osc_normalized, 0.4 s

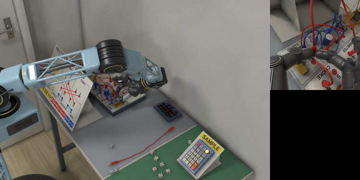R 651 -44 83, -53 64 -56, 70 70 13, 3, tips 0 -16 160, 30 94 177, 0 10 161, -30 93 177. Base. Camera -204 -1207 1358, 49 58 -65, 76 -64 1

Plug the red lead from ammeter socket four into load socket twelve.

[0.001, 0.001, -0.011, 0.000, 0.000, 0.000, 1.00, 0.000, -0.025, 0.016, 0.000, 0.010, -0.006, 0.000, 0.037, 0.032, 0.000, 0.009, -0.006, 0.000, 0.000, 0.000]
